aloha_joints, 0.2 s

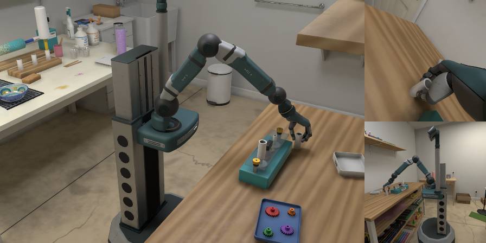R joints -18 26 104 12 1, 621 203 50, 1 1 -100, 95 30 2, 21, tips 15 30 124, 23 66 125, 4 65 125. Torso joints 486. Base. Camera 861 -1313 925, -42 77 -48, 88 48 0
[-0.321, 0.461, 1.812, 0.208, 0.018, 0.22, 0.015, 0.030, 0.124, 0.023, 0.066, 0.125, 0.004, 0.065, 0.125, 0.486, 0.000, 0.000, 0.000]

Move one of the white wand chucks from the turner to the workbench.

[-0.321, 0.462, 1.811, 0.207, 0.018, 0.26, 0.015, 0.027, 0.124, 0.023, 0.069, 0.125, 0.003, 0.068, 0.125, 0.486, 0.000, 0.000, -0.001]
